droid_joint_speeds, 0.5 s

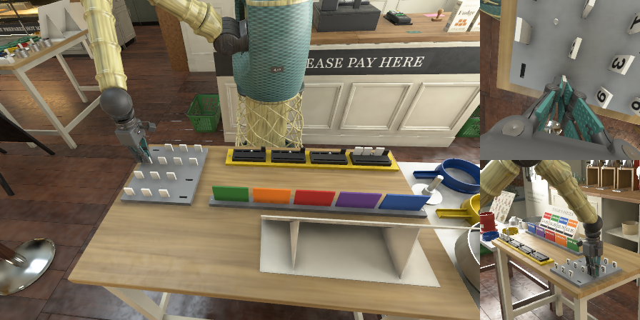R joints 155 45 -9 110 -54 -45 109, 608 -553 846, -1 0 -100, 99 -13 -1, 5. Torso joints 544. Base. Camera 1239 -171 1408, -72 -2 -69, 2 100 -6

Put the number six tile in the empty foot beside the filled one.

[0.05, -0.01, -0.01, 0.00, 0.03, -0.04, -0.02, 1.00, 0.000, 0.000, 0.000, 0.000]
